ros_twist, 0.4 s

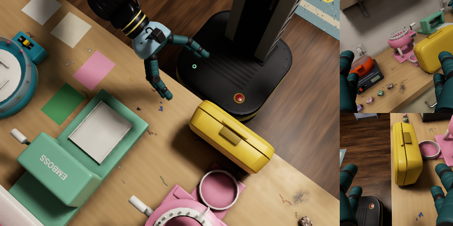R 439 37 196, -2 84 -54, 99 -4 -11, 107, tips 19 -61 132, 19 62 131, -19 61 131, -19 -61 131. L 276 429 225, 93 -37 -7, -36 -83 -43, 112, tips 19 66 131, 19 -66 131, -19 -66 131, -19 66 131. Camera 688 220 902, -21 -20 -96, -63 78 -2

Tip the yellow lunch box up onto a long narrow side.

right_twist: {linear: {x: -0.004, y: -0.001, z: 0.003}, angular: {x: 0.00, y: 0.00, z: 0.00}}
right_gripper: {position: 0.107}
right_thumb: {thumb_x: 0.000, thumb_y: 0.000, thumb_z: 0.000}
right_index: {index_x: 0.000, index_y: 0.000, index_z: 0.000}
right_middle: {middle_x: 0.000, middle_y: 0.000, middle_z: 0.000}
right_ring: {ring_x: 0.000, ring_y: 0.000, ring_z: 0.000}
left_twist: {linear: {x: 0.000, y: 0.000, z: 0.000}, angular: {x: 0.00, y: 0.00, z: 0.00}}
left_gripper: {position: 0.112}
left_thumb: {thumb_x: 0.000, thumb_y: 0.000, thumb_z: 0.000}
left_index: {index_x: 0.000, index_y: 0.000, index_z: 0.000}
left_middle: {middle_x: 0.000, middle_y: 0.000, middle_z: 0.000}
left_ring: {ring_x: 0.000, ring_y: 0.000, ring_z: 0.000}
